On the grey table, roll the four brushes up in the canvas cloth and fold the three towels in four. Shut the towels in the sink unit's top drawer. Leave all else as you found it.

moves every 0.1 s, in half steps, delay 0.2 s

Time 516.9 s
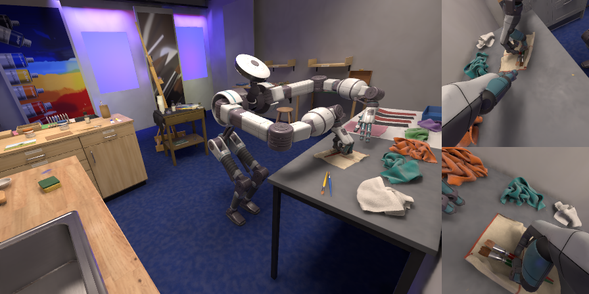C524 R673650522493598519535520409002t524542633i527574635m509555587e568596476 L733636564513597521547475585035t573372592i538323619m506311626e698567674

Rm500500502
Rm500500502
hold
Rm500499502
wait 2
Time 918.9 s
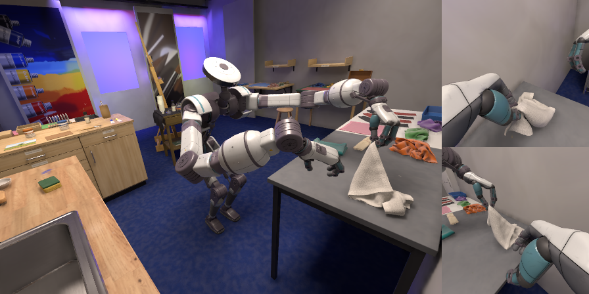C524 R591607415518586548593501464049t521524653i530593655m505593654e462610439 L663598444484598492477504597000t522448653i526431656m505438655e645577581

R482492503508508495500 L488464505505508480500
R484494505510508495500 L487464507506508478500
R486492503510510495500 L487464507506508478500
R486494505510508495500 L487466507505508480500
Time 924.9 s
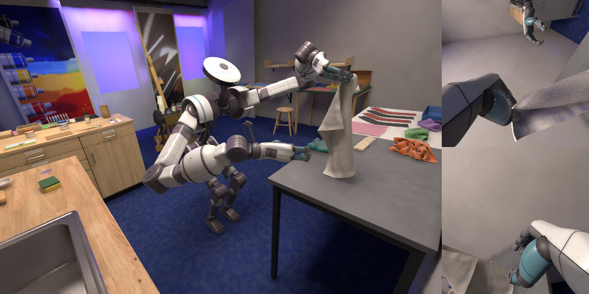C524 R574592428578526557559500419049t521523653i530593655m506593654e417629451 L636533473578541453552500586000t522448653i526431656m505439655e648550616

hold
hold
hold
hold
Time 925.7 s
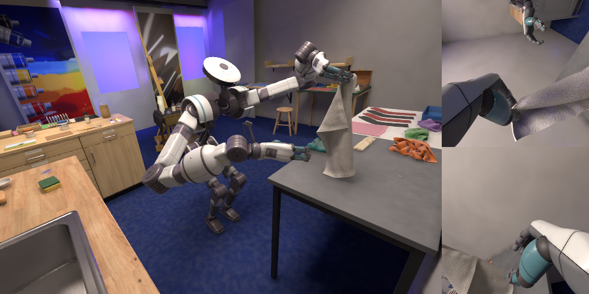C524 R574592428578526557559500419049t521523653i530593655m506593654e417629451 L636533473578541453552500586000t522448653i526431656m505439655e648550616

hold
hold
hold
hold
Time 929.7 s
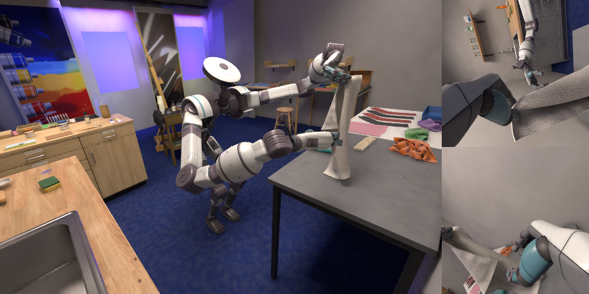C524 R605583440554522581583501444042t521527653i529589654m506589654e461630446 L637534473530541413595500532000t522448654i526431655m505439655e652567621

R529492508500492500500 L504500500500518500500e501510484
R527492510502492500500e536490501 L504502500500518500500
R525496510502492500500e530488504 L502500500500516500500e499508482
R520486507500494498500 L500492500498514500500
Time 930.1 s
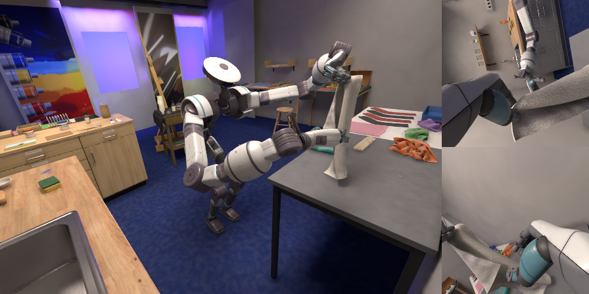C524 R610581441550522584586500449042t521527653i529589654m506589654e468630446 L637534473519540411598500521000t522448654i526431655m505439655e652569619

R516502507500496500500 L500508502502510500500
R512498501 L504500498500506500500
R506498498500498500500 L500500498500504500500
L498500500
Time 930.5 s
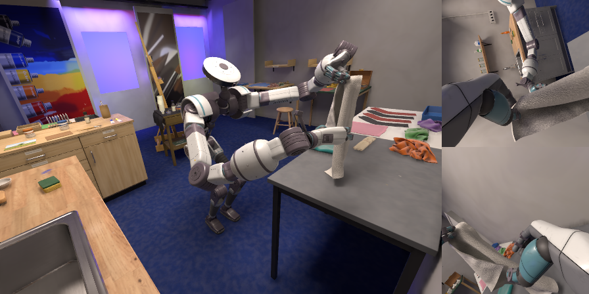C524 R614580443545521587589500454042t521527653i529589654m506589654e474628447 L637535473510540409599500511000t522448654i526431655m505439655e652570616

hold
hold
hold
hold
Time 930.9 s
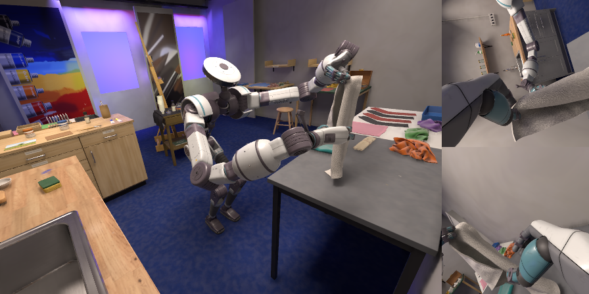C524 R615580443545521587589500454042t521527653i529589654m506589654e475627447 L637535473509540409600500510000t522448654i526431655m505439655e652570615

hold
hold
hold
hold
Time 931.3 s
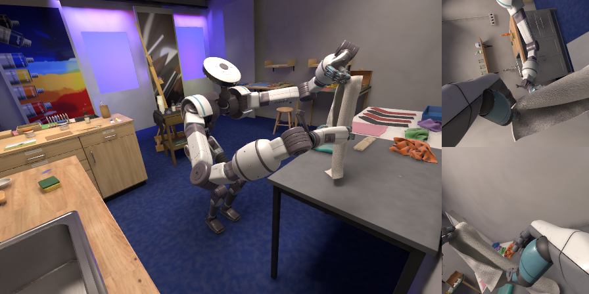C524 R615580443545521587589500454042t521527653i529589654m506589654e475627447 L637535473509540409600500510000t522448654i526431655m505439655e652570615

hold
hold
hold
hold
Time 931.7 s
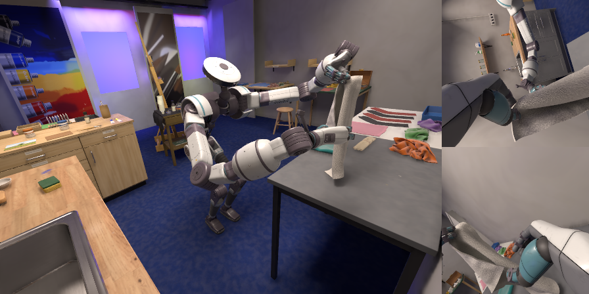C524 R615580443545521587589500454042t521527653i529589654m506589654e475627447 L637535473509540409600500510000t522448654i526431655m505439655e652570615

hold
hold
hold
hold
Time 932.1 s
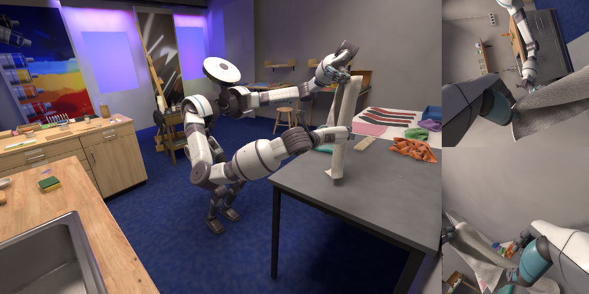C524 R615580443545521587589500454042t521527653i529589654m506589654e475627447 L637535473509540409600500510000t522448654i526431655m505439655e652570615

hold
hold
hold
hold
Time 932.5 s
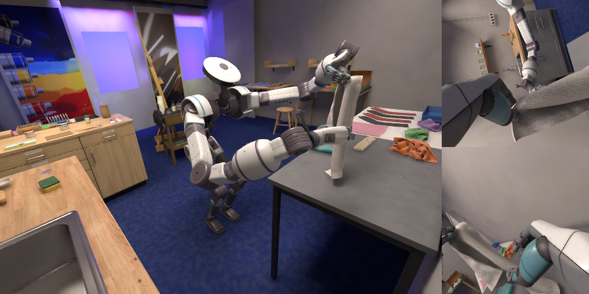C524 R615580443545521587589500454042t521527653i529589654m506589654e475627447 L637535473509540409600500510000t522448654i526431655m505439655e652570615

hold
hold
hold
hold
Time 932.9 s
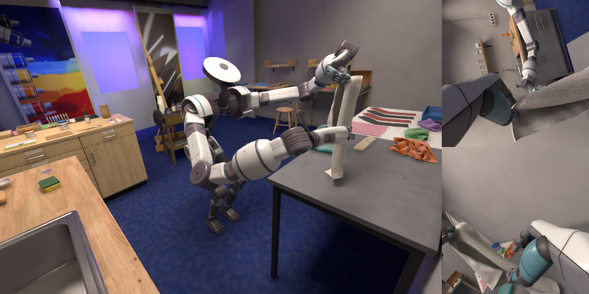C524 R615580443545521587589500454042t521527653i529589654m506589654e475627447 L637535473509540409600500510000t522448654i526431655m505439655e652570615

hold
hold
hold
hold
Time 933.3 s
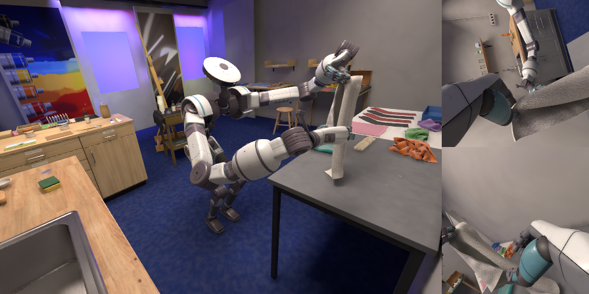C524 R615580443545521587589500454042t521527653i529589654m506589654e475627447 L637535473509540409600500510000t522448654i526431655m505439655e652570615

hold
hold
R517500517500494500500t500501500m500499500
R532498534500488500500t500504500i500496500m500497500
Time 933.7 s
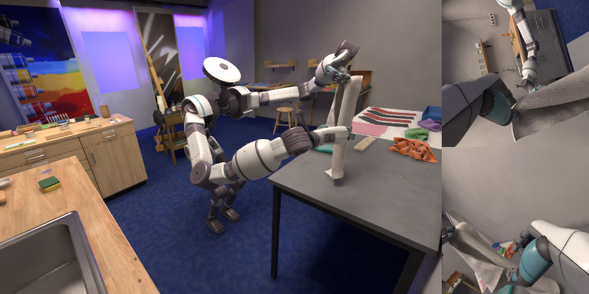C524 R615580443545521587589500454042t521527653i529589654m506589654e475627447 L637535473509540409600500510000t522448654i526431655m505439655e652570615

R543496543500486500500t500507499i500497500m500498500
R541496541500488500500t500501500i500501500
R527502538500492500500t500500501i500499500m500499500
R511504537t500507499i500495499m500497499
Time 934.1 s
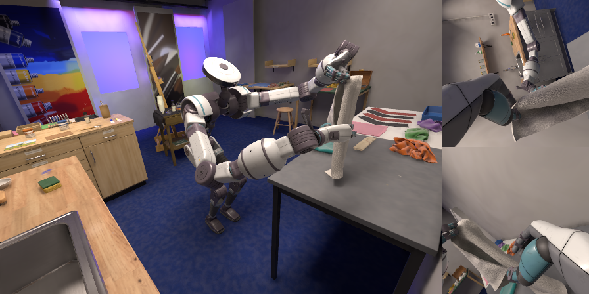C524 R621579450538521590592500461035t522531653i529586654m506587654e484626449 L637535473509540409600500510000t522448654i526431655m505439655e652570615

R504504534t500500501i501500500m500499500
R505504536t500498500i500500501
R507506537
R507506537e496508502
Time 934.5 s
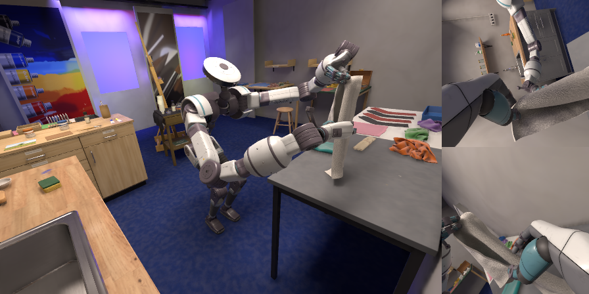C524 R624580457536521591593500464032t521533653i530585654m506585654e485628450 L637535473509540409600500510000t522448654i526431655m505439655e652570615

R505504536e496506502
R504506532e498506502
R503504520
R502502506
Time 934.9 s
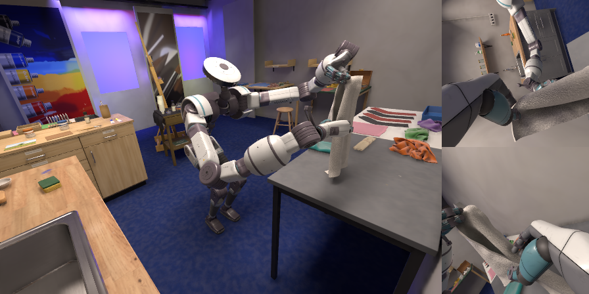C524 R625581464536521591593500464035t521530653i529585655m506585654e485629450 L637535473509540409600500510000t522448654i526431655m505439655e652571615

hold
hold
hold
hold
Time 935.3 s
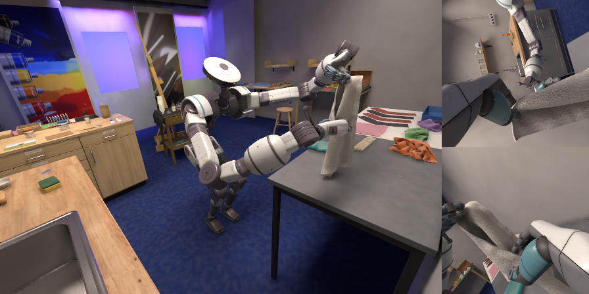C524 R626582467536521591593500464035t521530653i529585655m506585654e485630450 L637535473509540409600500510000t522448654i526431655m505439655e652570615

hold
hold
hold
hold
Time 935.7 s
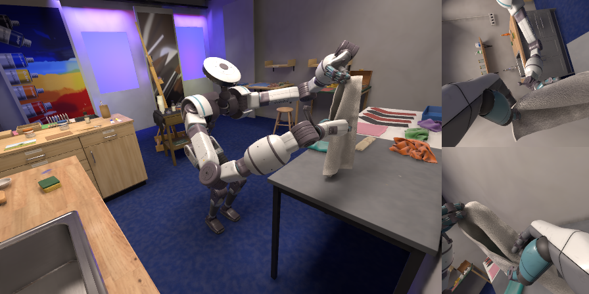C524 R626582467536521591593500464035t521530653i529585655m506585654e485630450 L637535473509540409600500510000t522448654i526431655m505439655e652570615

hold
hold
hold
hold
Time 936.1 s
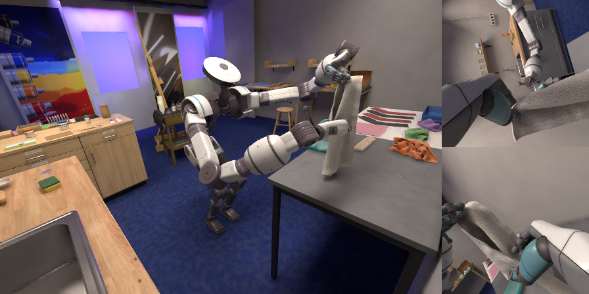C524 R626582467536521591593500464035t521530653i529585655m506585654e485630450 L637535473509540409600500510000t522448654i526431655m505439655e652570615

hold
hold
hold
hold
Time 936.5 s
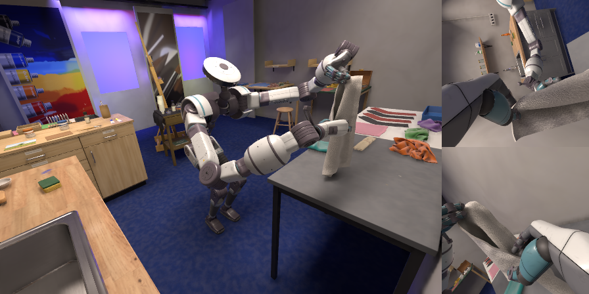C524 R626582467536521591593500464035t521530653i529585655m506585654e485630450 L637535473509540409600500510000t522448654i526431655m505439655e652570615

hold
hold
hold
hold
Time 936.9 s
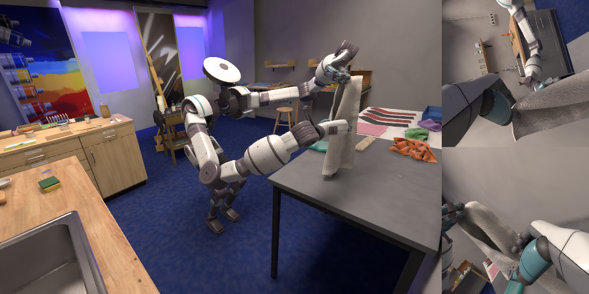C524 R626582467536521591593500464035t521530653i529585655m506585654e485630450 L637535473509540409600500510000t522448654i526431655m505439655e652570615

hold
hold
hold
hold
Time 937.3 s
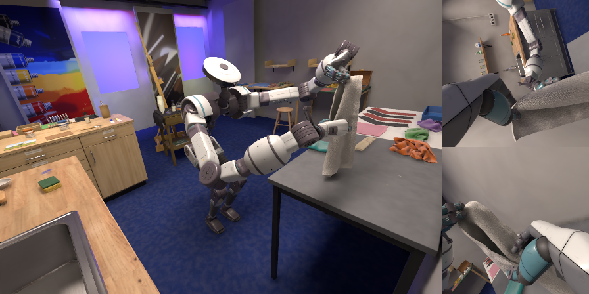C524 R626582467536521591593500464035t521530653i529585655m506585654e485630450 L637535473509540409600500510000t522448654i526431655m505439655e652570615

hold
hold
hold
hold
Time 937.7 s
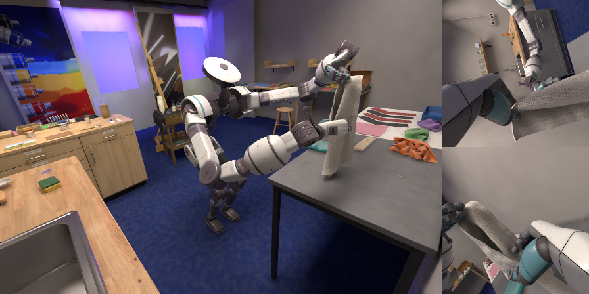C524 R626582467536521591593500464035t521530653i529585655m506585654e485630450 L637535473509540409600500510000t522448654i526431655m505439655e652570615

hold
hold
hold
hold
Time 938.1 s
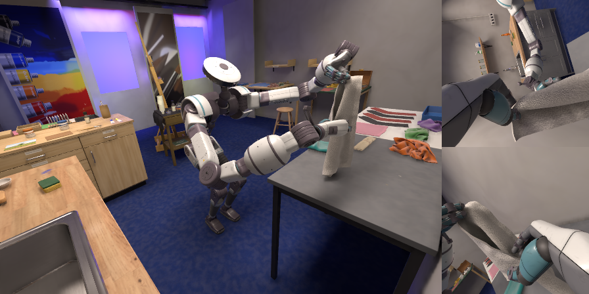C524 R626582467536521591593500464035t521530653i529585655m506585654e485630450 L637535473509540409600500510000t522448654i526431655m505439655e652570615

hold
Rt500501500i500498499
Rt500504500i500494499m500496500
Rt500505500
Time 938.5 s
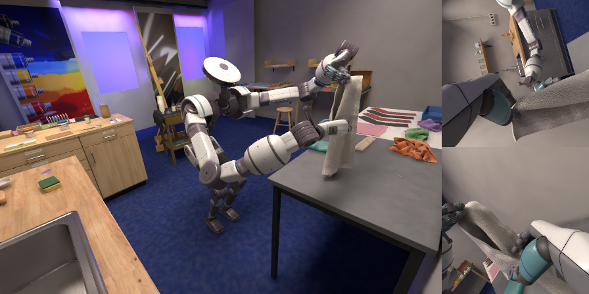C524 R626582467536521591593500464035t521530653i529585655m506585654e485630450 L637535473509540409600500510000t522448654i526431655m505439655e652570615

Rt500505500i500496500m500496500
Rt500504500i500497500m500496500
Rt500504500i500497500m500496500
Rt500504500i500496500m500496500
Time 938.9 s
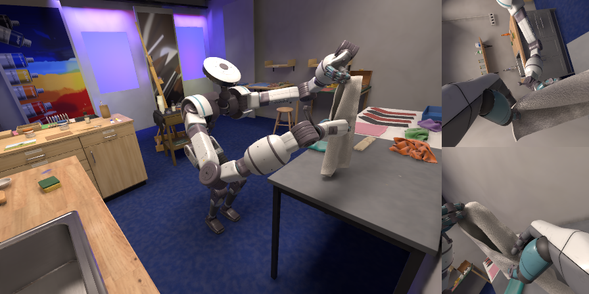C524 R626582467536521591593500464025t521535653i529579654m506581654e485630450 L637535473509540409600500510000t522448654i526431655m505439655e652570615

Rt500504500m500496500
Rt500504500i500496500m500496500
Rt500504500i500496500m500496500
Rt500504500i500496500m500496500
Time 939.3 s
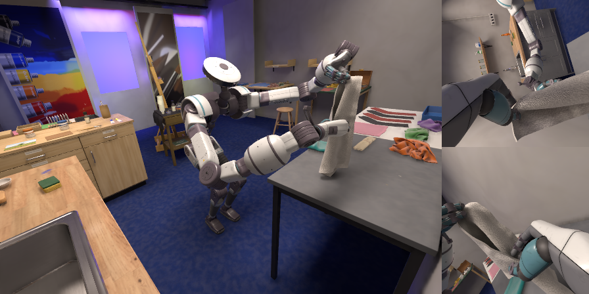C524 R626582467536521591593500464016t522540653i529575654m506576654e485630450 L637535473509540409600500510000t522448654i526431655m505439655e652570615

Rt500504500i500496500m500495500
Rt500504500i500496500m500495500
Rt499504500i500496500m500495500
Rt499504500i500496500m500495500
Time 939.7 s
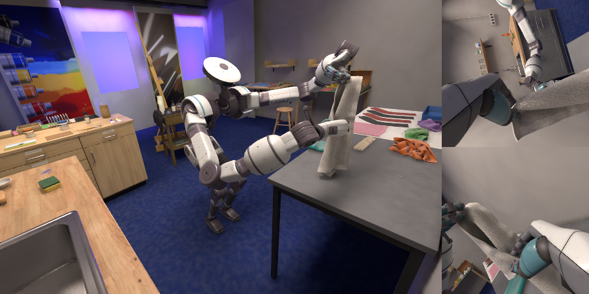C524 R626582467536521591593500464006t522544653i529571654m506571654e485630450 L637535473509540409600500510000t522448654i526431655m505439655e652570615

Rt500505500i500495500m500495500
Rt500507500i500494500m500495500
Rt500503499i500493499m500495500
Rt501513496i500491497m500495498
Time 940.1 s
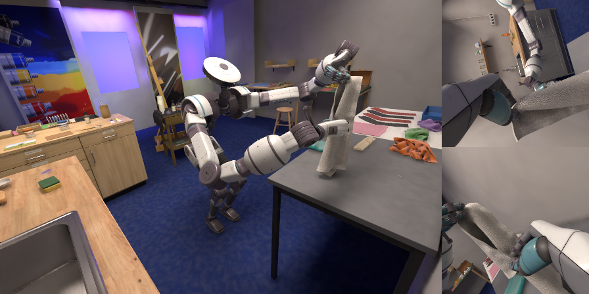C524 R626582467536521591593500464000t522546654i529568655m506566655e485630450 L637535473509540409600500510000t522448654i526431655m505439655e652570615

Rt502526491i499483494m501491496
Rt503537485i499478490m501489494
Rt503537485i499477490
hold
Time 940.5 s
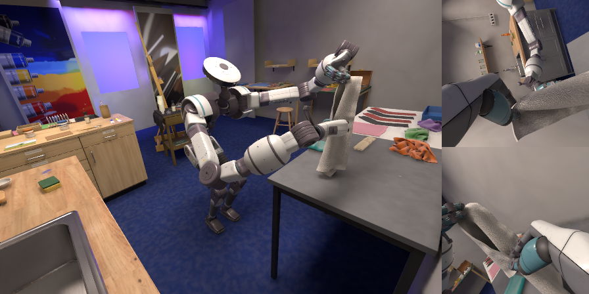C524 R626582467536521591593500464000t522546655i530565656m506562655e485630450 L637535473509540409600500510000t522448654i526431655m505439655e652570615

hold
hold
hold
hold
hold
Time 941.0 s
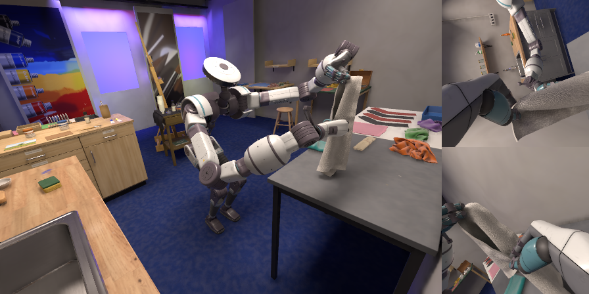C524 R626582467536521591593500464000t522547655i529565656m505561655e485630450 L637535473509540409600500510000t522448654i526431655m505439655e652570615

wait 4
R492498499498502500500 L496500502502496502500
R484494497496504502500 L492500503502492506500
R478492494494506502500 L488498505499488508500
R478490494494506502500 L488498505499486508500
R476490496492506503500 L490498505501486510500
R474490494492506503500 L490498505501486510500e500492528
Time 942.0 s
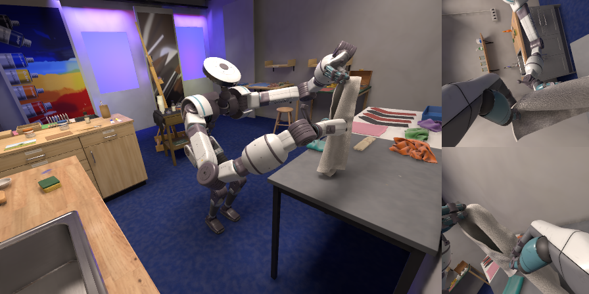C524 R623581466538524589592500461000t522548655i529565656m505561655e480629449 L635535474513541410599504516000t522448654i526431655m505439655e652570618

R474488494492506503500 L488500505499484510500e500490530
R472488494492506503500 L486498505499484510500
R472484494490508503500 L486498505501482512500
R470486494490508503500e461474487 L483498507501482512500
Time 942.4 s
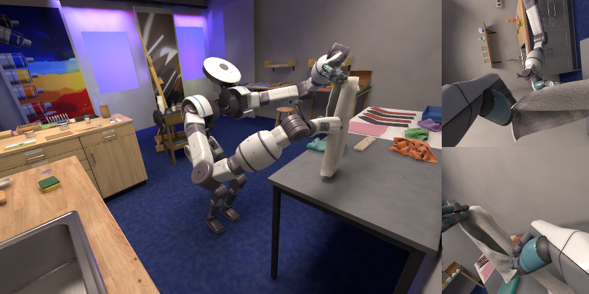C524 R618579464542530586590500457000t522548655i529565656m505561655e474626446 L633535475520543412595511528000t522448654i526431655m505439655e652568624

R468486494490508503500 L483498507501482514500
R468482494490508503500 L483498507499480514500
R468484494490508505500 L484500505501478514500
R468480494490510505500 L483498507501478514500
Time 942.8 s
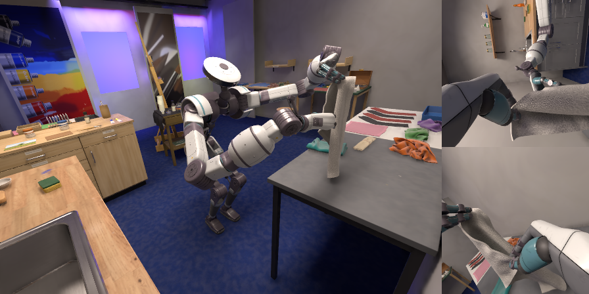C524 R611576463546537581587498451000t522548655i529565656m505561655e466621443 L630534476528546416590520540000t522448654i526431656m505439655e651565629

R466480494490510503500 L481498507501478514500
R466480494490510503500 L479498507501478514500
R466478496488510505500 L481496507501478514500
R468478496488510505500 L483498507501476516500
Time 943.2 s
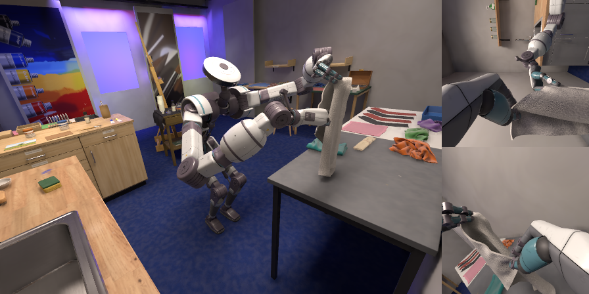C524 R605573461550544574584497445000t522548655i529565656m505561655e459616441 L627534478536550421580528554000t522448654i526431656m505439655e651560633

R468478496488510505500 L483500507501476516500
R468476496488510505500 L479498507501476516500
R466474496488510505500 L480498505501476516500e494474498
R468476496488510505500 L479496507501476516500
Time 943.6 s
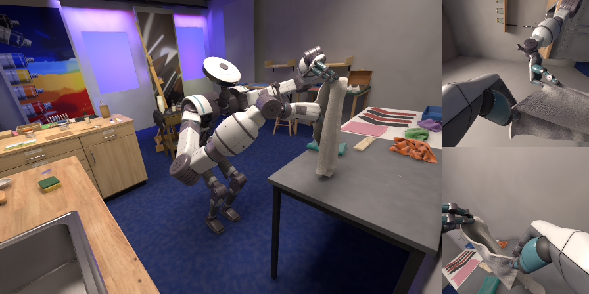C524 R599569460554551567580495440000t522548655i529565656m505561655e455612439 L624534479542554427568535565000t522448654i526431656m505439655e650557634

R468474498488510505500 L481496507501476516500
R468474498488510505500 L481496507501474516500
R470474498486510505500 L482496505501474516500
R470474496488510505500e474464494 L482496505501474516500
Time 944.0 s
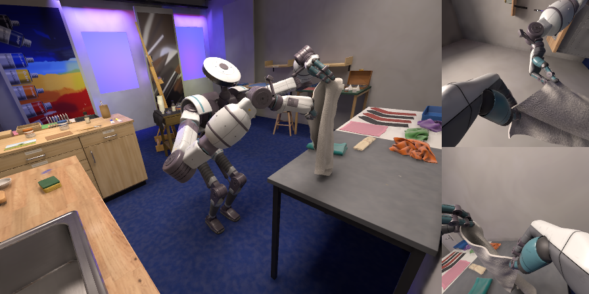C524 R592564458557559558575492435000t522548655i529565656m505561655e449605437 L620534481547560435551541575000t523448654i526431656m505439655e649553633

R470472498488510505500 L481498507501474516500
R470472498488512505500 L481498507501476514500i503524490
R472472500488512505500 L482498505503476514500
R474472500488510505500 L484498505503476516500
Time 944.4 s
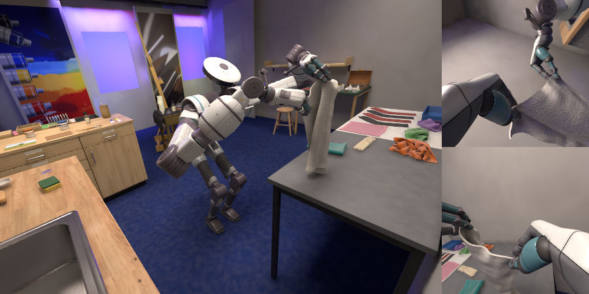C524 R585558457559566547570488430000t522548654i529565656m505561655e443597436 L616533482551566446529546584000t523448654i526431656m505439655e648548627

R474472500488510505500 L482498505501476516500
R474472502488510503500 L484496505501476514500e490468475
R476472502488510503500 L484496505501476514500
R476472502488510505500 L483496507501476514500
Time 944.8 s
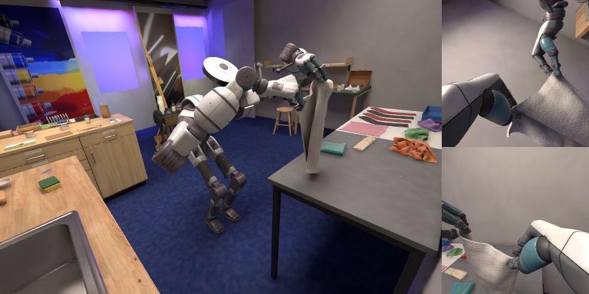C524 R580552457560572536564483425000t522548654i529565656m505561655e441590436 L613533484552573455509548587000t522448654i525431656m505439655e647543621

R478474500488510505500 L484498505503476514500e493486457
R480474501490510505500 L486498505503478514500e495498452
R482474501490510503500 L486498503501478514500e495496456
R482472503490510503500 L488498503501478512500
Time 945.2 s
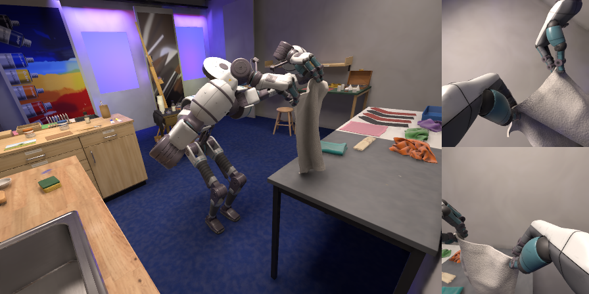C524 R575547456560576526560479423000t522548654i529565656m505561655e440586436 L610533485551578463491547588000t522448654i525431656m505439655e645540617

R482474505490508503500 L486496505501480512500
R482474505490508503500 L485498507501480512500
R484476503490508503500 L488498505501480512500
R486478503492508505500 L490498503501482510500
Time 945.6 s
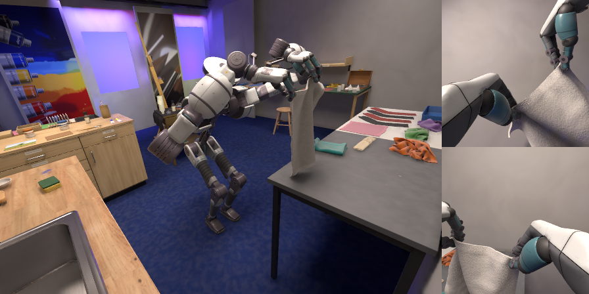C524 R571542456559579515555474421000t522548654i529565656m505561655e440579435 L607533487547584472472544585000t523448654i525431656m505439655e643537608

R488480503492508503500 L490498503501484510500
R490480503492508503500 L490498503501484510500
R490480505492506503500 L490498503501484510500
R490480505494506504500 L492498503501486508500
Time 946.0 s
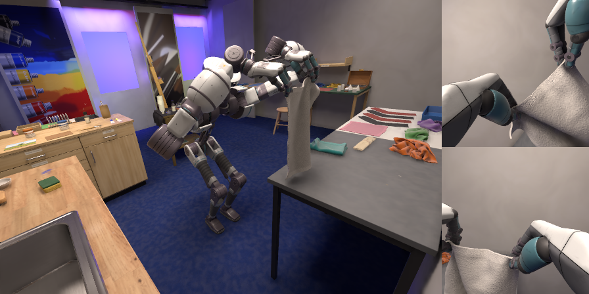C524 R568537456558581508551471419000t522548654i529565656m505561655e441575435 L605533488544587478459541581000t523448654i525431656m505439655e642534604

R490484503494506502500 L494498504502488506500
R494486504494504502500 L494498504502488506500
R496492502 L494500502
hold
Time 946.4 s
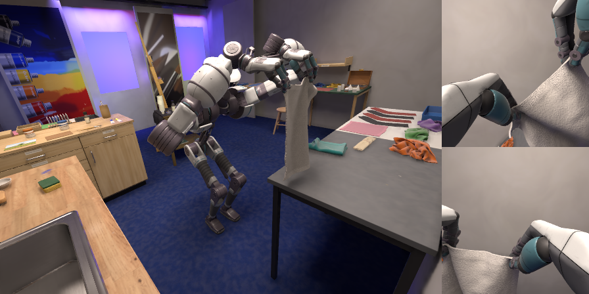C524 R566534457557582501548468419000t522548654i529565656m505561655e442571436 L603532489540590482449538577000t523448654i525431656m505439655e640532600

R500500500500502500500
hold
hold
hold
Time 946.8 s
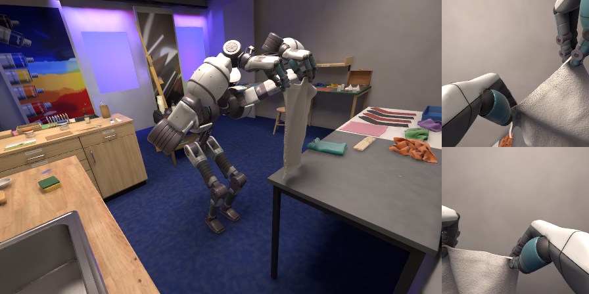C524 R565533457556583499547467418000t522548654i529565656m505561655e442570436 L602532489539591484446537576000t523448654i525431656m505439655e639531599

hold
hold
hold
hold
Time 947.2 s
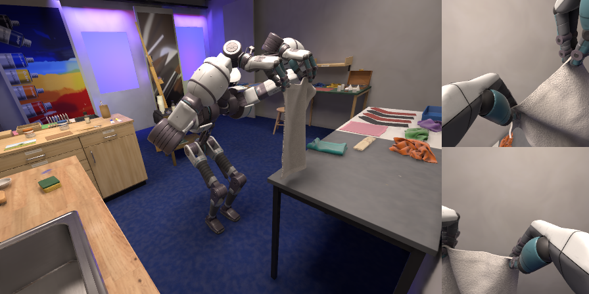C524 R565533457556583499547467418000t522548654i529565656m505561655e442570436 L602532489539591484446537576000t523448654i525431656m505439655e639531599

hold
hold
hold
hold
